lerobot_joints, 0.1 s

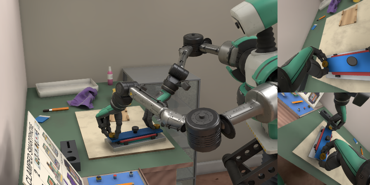R joints 108 51 -105 131 57 -64 67, 434 -73 63, -6 -2 -100, 93 36 -6, 29, tips 14 25 124, 23 68 126, 6 70 125, -10 43 56, -22 42 51. L joints 80 27 -68 84 63 -66 15, 604 15 62, -4 0 -100, -78 63 4, 28, tips 15 -26 124, 25 -69 125, 7 -68 125, -10 -42 57, -22 -42 52. Torso joints 204. Base. Camera 466 1239 599, 3 -96 -29, -100 -3 0
{"right_j1.pos": 108.3, "right_j2.pos": 51.5, "right_j3.pos": -105.0, "right_j4.pos": 131.0, "right_j5.pos": 57.3, "right_j6.pos": -64.3, "right_j7.pos": 67.5, "right_grip.pos": 30, "right_thumb_x.pos": 13.8, "right_thumb_y.pos": 25.1, "right_thumb_z.pos": 124.3, "right_index_x.pos": 22.8, "right_index_y.pos": 68.3, "right_index_z.pos": 125.6, "right_middle_x.pos": 6.4, "right_middle_y.pos": 69.8, "right_middle_z.pos": 125.3, "right_ring_x.pos": -10.5, "right_ring_y.pos": 43.4, "right_ring_z.pos": 55.6, "right_little_x.pos": -22.1, "right_little_y.pos": 41.8, "right_little_z.pos": 50.6, "left_j1.pos": 79.7, "left_j2.pos": 27.2, "left_j3.pos": -68.2, "left_j4.pos": 84.4, "left_j5.pos": 63.4, "left_j6.pos": -65.5, "left_j7.pos": 14.7, "left_grip.pos": 29, "left_thumb_x.pos": 14.6, "left_thumb_y.pos": -25.6, "left_thumb_z.pos": 124.1, "left_index_x.pos": 24.6, "left_index_y.pos": -68.7, "left_index_z.pos": 125.5, "left_middle_x.pos": 6.7, "left_middle_y.pos": -68.2, "left_middle_z.pos": 124.9, "left_ring_x.pos": -10.3, "left_ring_y.pos": -42.2, "left_ring_z.pos": 57.2, "left_little_x.pos": -22.3, "left_little_y.pos": -41.6, "left_little_z.pos": 51.7, "t1.pos": 203.7, "forward.pos": 0.0, "left.pos": 0.0, "turn_left.pos": 0.0}

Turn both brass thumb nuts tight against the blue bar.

{"right_j1.pos": 110.5, "right_j2.pos": 56.1, "right_j3.pos": -107.6, "right_j4.pos": 126.9, "right_j5.pos": 72.7, "right_j6.pos": -48.3, "right_j7.pos": 32.1, "right_grip.pos": 30, "right_thumb_x.pos": 13.6, "right_thumb_y.pos": 25.1, "right_thumb_z.pos": 124.3, "right_index_x.pos": 22.9, "right_index_y.pos": 68.6, "right_index_z.pos": 125.7, "right_middle_x.pos": 6.4, "right_middle_y.pos": 69.4, "right_middle_z.pos": 125.0, "right_ring_x.pos": -10.2, "right_ring_y.pos": 43.0, "right_ring_z.pos": 55.6, "right_little_x.pos": -21.6, "right_little_y.pos": 41.6, "right_little_z.pos": 50.8, "left_j1.pos": 80.9, "left_j2.pos": 24.5, "left_j3.pos": -70.9, "left_j4.pos": 87.9, "left_j5.pos": 48.0, "left_j6.pos": -75.2, "left_j7.pos": 45.5, "left_grip.pos": 30, "left_thumb_x.pos": 14.4, "left_thumb_y.pos": -25.6, "left_thumb_z.pos": 124.1, "left_index_x.pos": 23.6, "left_index_y.pos": -68.7, "left_index_z.pos": 125.5, "left_middle_x.pos": 6.7, "left_middle_y.pos": -68.9, "left_middle_z.pos": 124.9, "left_ring_x.pos": -10.3, "left_ring_y.pos": -40.6, "left_ring_z.pos": 62.7, "left_little_x.pos": -22.2, "left_little_y.pos": -41.1, "left_little_z.pos": 54.4, "t1.pos": 203.3, "forward.pos": 0.0, "left.pos": 0.0, "turn_left.pos": 0.0}
